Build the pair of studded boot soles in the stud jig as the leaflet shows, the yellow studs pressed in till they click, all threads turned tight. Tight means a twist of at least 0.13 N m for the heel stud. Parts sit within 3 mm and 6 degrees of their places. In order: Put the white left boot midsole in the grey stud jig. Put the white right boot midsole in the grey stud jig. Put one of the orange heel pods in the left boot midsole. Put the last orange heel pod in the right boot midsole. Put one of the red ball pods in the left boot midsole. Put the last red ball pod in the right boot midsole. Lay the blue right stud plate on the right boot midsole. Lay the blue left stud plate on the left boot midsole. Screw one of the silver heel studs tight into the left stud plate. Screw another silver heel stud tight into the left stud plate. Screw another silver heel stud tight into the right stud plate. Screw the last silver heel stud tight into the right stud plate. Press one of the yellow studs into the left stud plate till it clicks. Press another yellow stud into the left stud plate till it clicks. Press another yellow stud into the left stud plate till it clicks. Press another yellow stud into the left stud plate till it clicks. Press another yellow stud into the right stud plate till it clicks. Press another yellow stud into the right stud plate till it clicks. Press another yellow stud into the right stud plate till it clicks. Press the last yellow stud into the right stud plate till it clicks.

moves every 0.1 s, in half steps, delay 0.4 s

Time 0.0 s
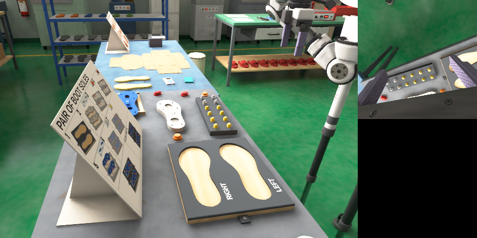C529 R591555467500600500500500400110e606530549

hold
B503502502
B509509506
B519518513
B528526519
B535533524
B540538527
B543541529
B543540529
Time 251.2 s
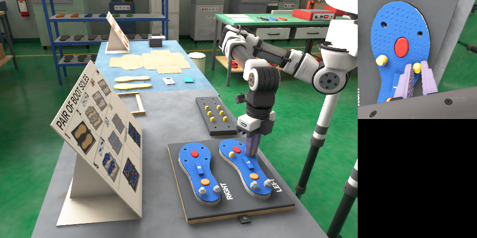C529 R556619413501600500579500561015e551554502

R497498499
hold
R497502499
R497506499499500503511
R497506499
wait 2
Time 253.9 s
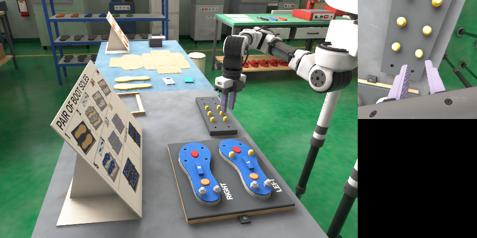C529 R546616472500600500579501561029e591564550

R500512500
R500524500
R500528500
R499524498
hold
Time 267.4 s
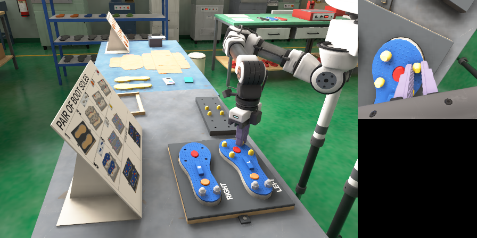C529 R551619426501600500568499574015e557556516

hold
R497502499
R497506499501500502511
hold
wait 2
R498500501
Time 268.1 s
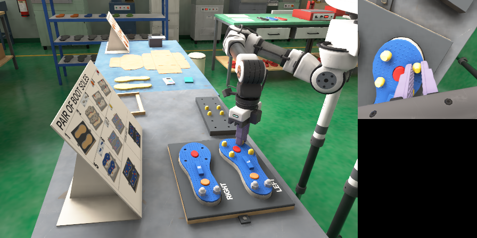C529 R551619426501600500568499574015e557556516

hold
hold
hold
R500476500
R501452506
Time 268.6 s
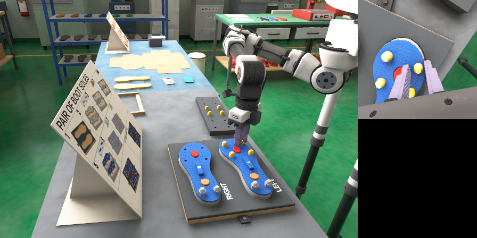C529 R551619426500600500568500574026e557556516

R498442537e529486537
R493454572
R489474603
R489490616500500500503
R489500621
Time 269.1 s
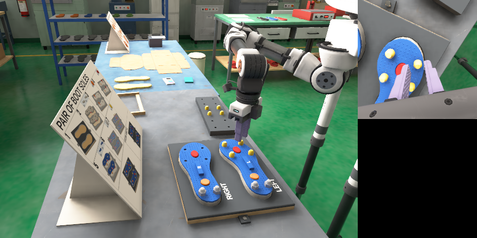C529 R551612429500600500568500574026e559553518

R489500621e589530584
R489500621
R489502621
R488514614
R489528603
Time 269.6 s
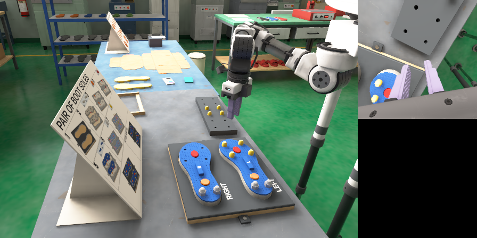C529 R548608457499600500568501574029e579557541

R493542570
R495546536
R499532512502500499500
R499514503
hold
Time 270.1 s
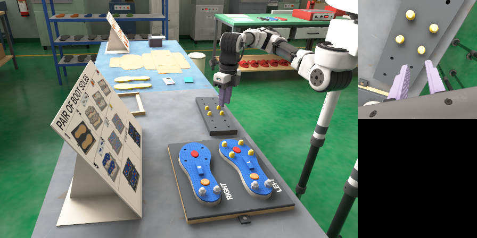C529 R545613483500600500568501574029e600565554

hold
R500512500
R500522500e498518501
R500528500
R499522498
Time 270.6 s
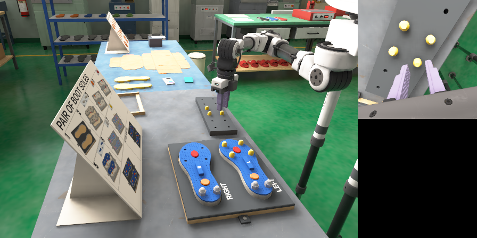C529 R545617485500600500568500574029e601567554

R502514499
hold
hold
R500500500500500500472
hold
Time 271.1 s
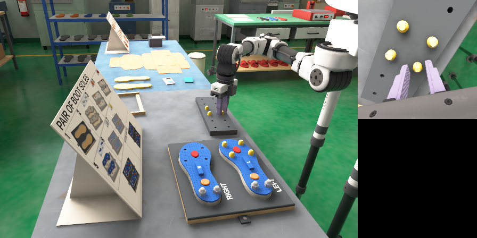C529 R545623485500600500568500574029e600571555

hold
hold
hold
hold
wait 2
R499474498
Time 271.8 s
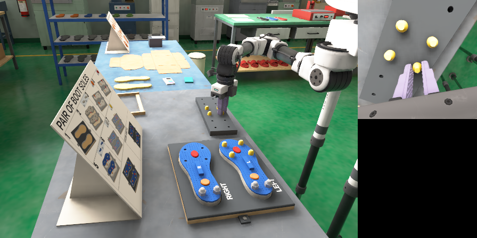C529 R545623485500600500568500574015e601571555

R498446496
R492422479
R486418456
R476442423
R469474398
R466496383e394482431
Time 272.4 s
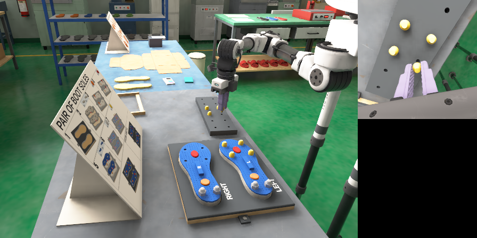C529 R544614483500600500568500574014e599565554

R463500382498500501500
R463500382
R463500382
R465500381
R464500384
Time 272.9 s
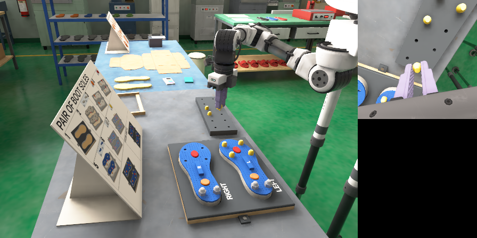C529 R536606456500600500568499574014e576557538

R464500384e434498399
R464502384e440500393
R465510386e448506396
R468518396e459510405
R477534429
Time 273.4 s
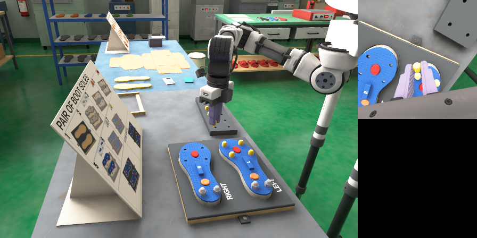C529 R528606429501600500568499573014e556553513

R486544462
R494532487
hold
hold
hold
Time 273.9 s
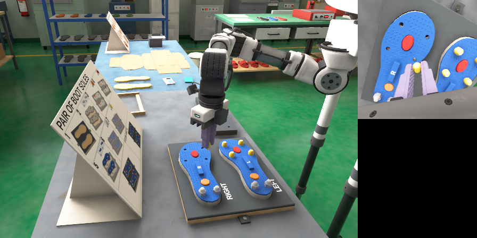C529 R521613407500600500568500574014e547556493

R500516500
R502530499
R502536499
R500528500
R500516500
hold
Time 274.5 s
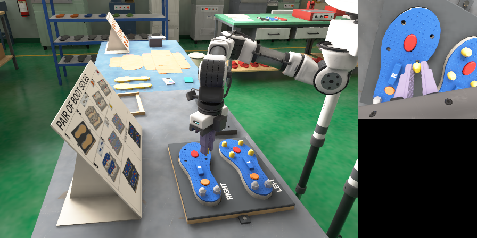C529 R521615407500600500568500574014e546559493

hold
R500510500
R500512500
R500514500
R500518500
hold
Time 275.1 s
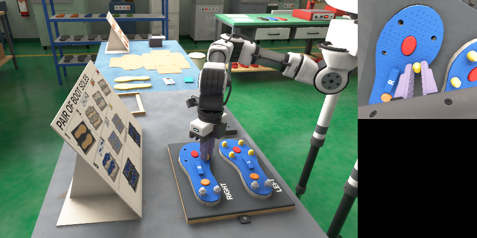C529 R522619406500600500568500574014e546560493

hold
R500510500
R500504500
R500498500
R500492500
R500490500
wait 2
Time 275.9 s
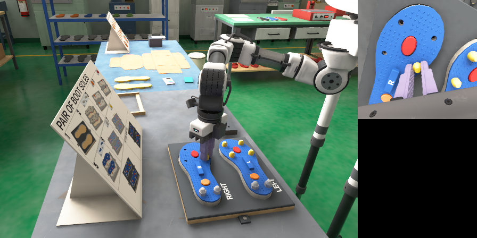C529 R521619406500600500568500574014e546560493

hold
R500504500
R500508500498500501511
R500508500
hold
hold
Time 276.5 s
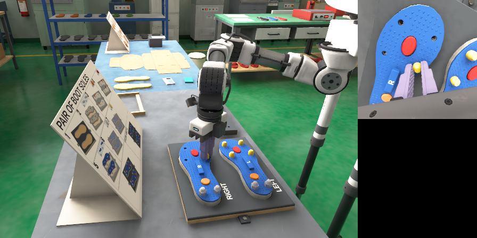C529 R521619406500600500568500574014e546559493

hold
hold
hold
hold
R500478500
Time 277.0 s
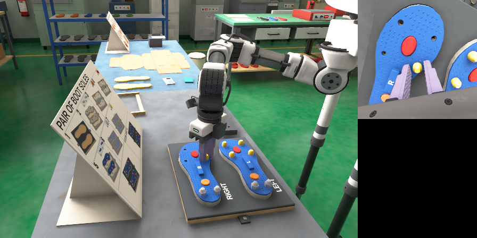C529 R521620406500600500568500574025e546560493

R503454505
R504442531
R508450563
R513470591
R515488606e541502594
R516500612502500499500
R517502614502500499503
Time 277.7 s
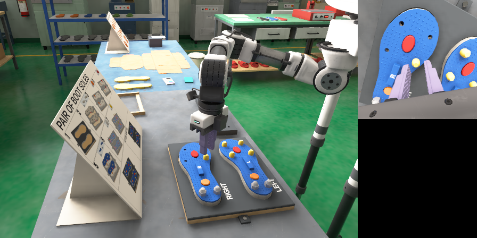C529 R522611410500600500568500574025e549555499

R517502614
R517500614
R515500615
R514500613e573520578
R516500612e577520572
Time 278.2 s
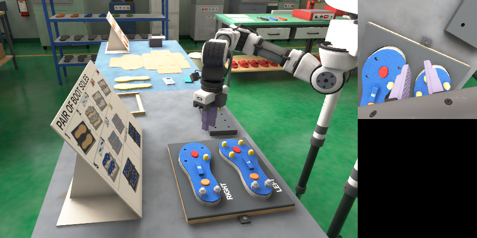C529 R526608437500600500568501574025e562555523

R516504612
R516516608
R515530595
R510542562
R504544531
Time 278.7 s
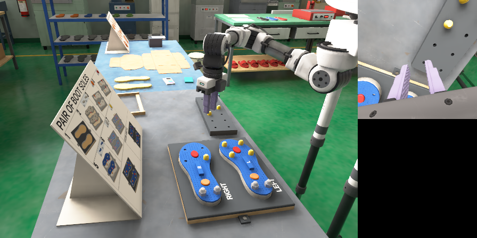C529 R530608466499600500568501574028e581559543

R500530509
hold
hold
hold
R501512502
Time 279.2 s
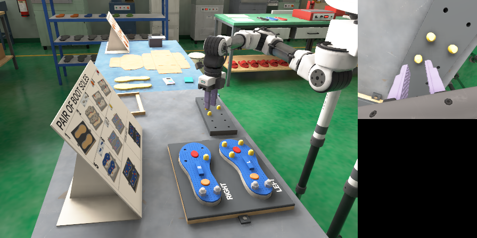C529 R532617483500600500568500574028e592565550

R503524501
R503528501
R500524500
R500516500
hold
hold
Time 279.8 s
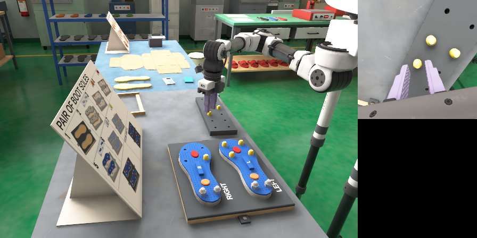C529 R532620483500600500568500574028e592567551

R500500500500500500472
hold
hold
hold
hold
hold
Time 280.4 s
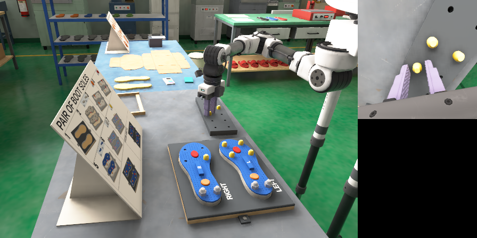C529 R532623483500600500568500574028e592567551

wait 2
R500476500
R499452498
R496428487e489470490
R490420469
R479438437
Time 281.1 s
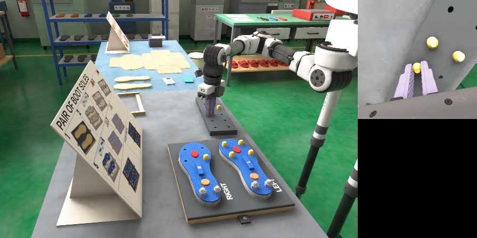C529 R532623483500600500568500574014e592567551

R471466412
R465490395
R464498393
R464500393
R464500393e424496421
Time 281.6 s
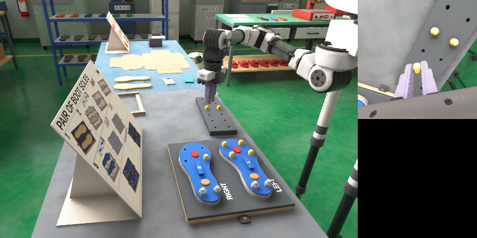C529 R529607475500600500568500573014e582558543

R464500393e430498418
R464500393e433500412
R464498393
R466500392
R464500393
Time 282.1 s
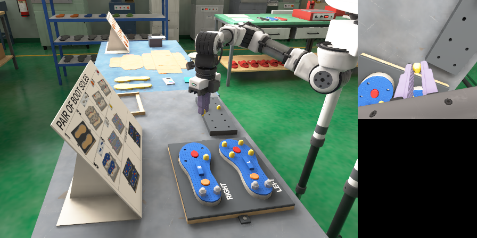C529 R521606448500600500568499574014e562555523

R465502395
R468510400
R470524410
R480536439498500501500
R488542470
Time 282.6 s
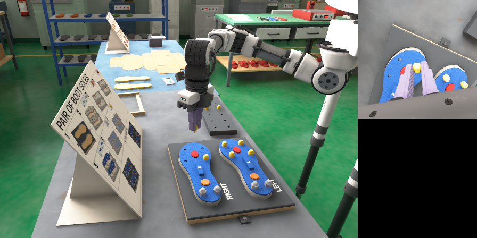C529 R512606420500600501568499574014e549555498

R496528491
hold
R500500500
hold
R499502503
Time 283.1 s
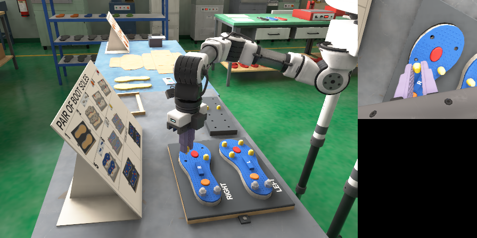C529 R506614404500600500568500574014e545559485

R500516500
R500530500
R500534500
R500528500
R500516500
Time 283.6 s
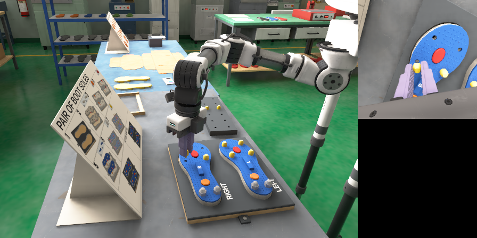C529 R506615404500600500568500574014e545559485

R500510500
hold
hold
hold
R500512500
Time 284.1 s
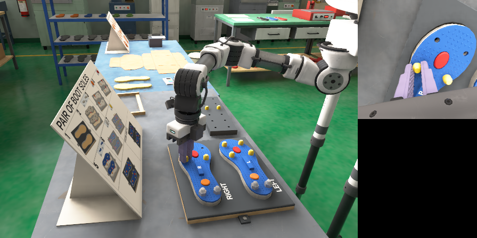C529 R506619404500600500568500574014e544561486

R500514500
R500518500
hold
hold
R501510502
R501504502
R501498502
R500492500
R500490500
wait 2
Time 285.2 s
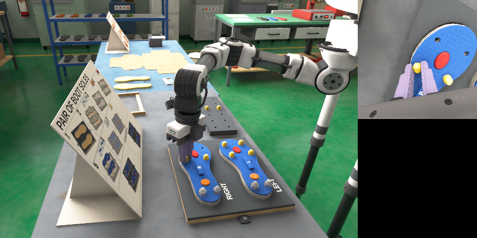C529 R506619404500600500568500574014e544561486

hold
R502502499
R502506499500500500511
R500506500
hold
hold
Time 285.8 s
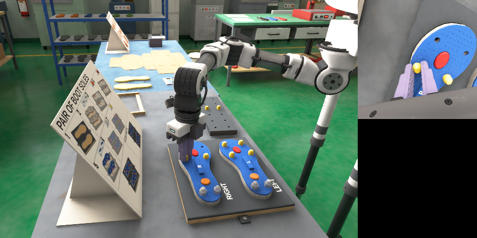C529 R506618404500600500568500574014e544561485

hold
hold
R500478500
R503456505
R512444530
R523452558e520478559
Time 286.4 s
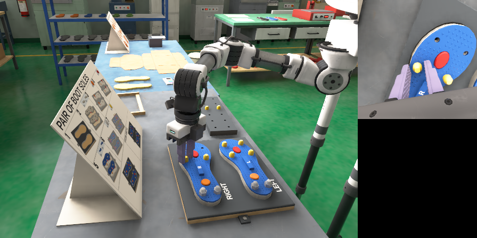C529 R506619404500600500568500574025e544561485

R534470584e525492585
R540490598e534496599
R542500606e543496604
R542502606e548500601
R542500606
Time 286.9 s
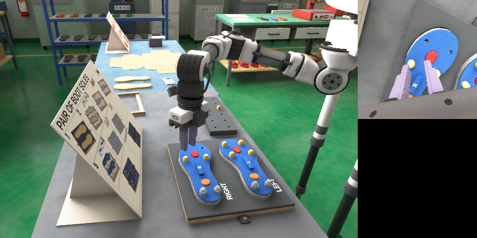C529 R509609412500600500568500574025e548556496

R542500606
R543502608
R542502606501500497503
R542502606
R542500606e585514579
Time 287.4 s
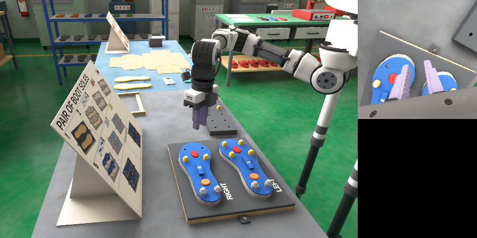C529 R520608438499600500568501574025e561556522

R542500606e588518573
R542500606
R542500606
R542504606
R539516599
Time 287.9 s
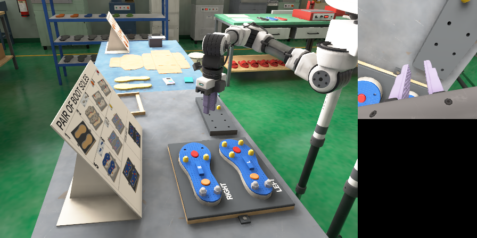C529 R531608465500600500568500574028e581558543

R535530587
R523542558
R511544528
R503530507
hold
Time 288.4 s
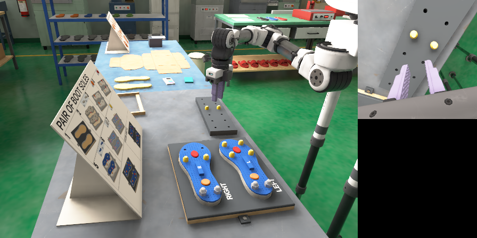C529 R541610491500600500568500574028e606563556

R500500500
R500500500
R500502500
R500512500e498514501
R500522500
